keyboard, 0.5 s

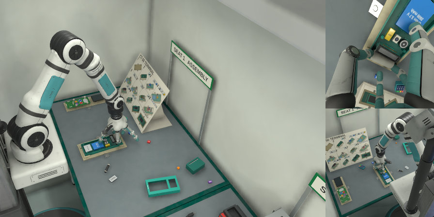R -153 1143 1118, 5 100 3, -9 -3 100, 57, tips 0 -37 146, 97 -32 141, 23 31 147, -20 27 146, -98 -32 141. Base. Camera 1182, 5 64 77, 100 -7 0

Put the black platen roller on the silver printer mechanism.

> z9 thumb 0 -4 0 index 8 -3 -6 middle 2 3 0 ring -4 5 1 little -9 -3 -7
